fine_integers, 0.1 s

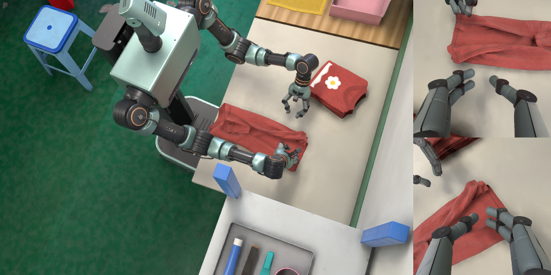R 586 -30 76, 5 55 -84, 84 -48 -26, 11, tips 0 -14 145, 12 14 146, -12 14 146. L 528 135 77, 5 -55 -83, -100 -5 -3, 25, tips 0 22 146, 12 -21 147, -12 -20 147. Base. Camera 709 -450 1695, -27 19 -94, 88 46 -16
58551,-2967,7569,-23166,-12290,-4320,1134,0,-1447,14491,1152,1438,14602,-1151,1355,14620,52786,13517,7683,19365,-18645,6120,2524,0,2165,14570,1151,-2093,14660,-1152,-2046,14654,0,0,0

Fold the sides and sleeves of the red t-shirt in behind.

58205,-3061,7258,-23609,-11045,-3897,648,0,-1075,14349,1151,1049,14514,-1152,1073,14528,53785,13303,7356,20488,-16990,5639,2557,0,2177,14568,1151,-2064,14652,-1152,-2057,14649,-1,-20,2
